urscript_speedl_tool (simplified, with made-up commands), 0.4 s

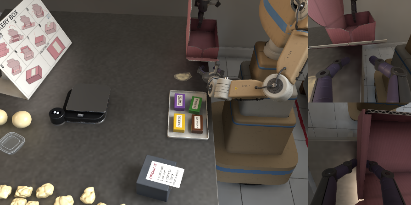R 251 1077 1598, -8 99 -10, -6 -11 -99, 5, tips 0 -11 145, 0 10 146. L 272 1093 1273, -3 31 95, 100 9 0, 41, tips 0 29 146, 0 -28 147. Base. Camera 1114, 1 72 69, 100 -2 0

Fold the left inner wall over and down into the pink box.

right: speedl(in_tool([0.000, 0.000, 0.000, 0.00, 0.00, 0.00]), a=5)
right: rq_move(255)
right: set_thumb([0.000, 0.028, -0.018])
right: set_index([0.000, -0.037, -0.032])
left: speedl(in_tool([0.002, -0.016, -0.010, 0.01, -0.02, 0.18]), a=5)
left: rq_move(171)
left: set_thumb([0.000, 0.000, 0.000])
left: set_index([0.000, 0.000, 0.000])
set_base([0.000, 0.000, 0.000])
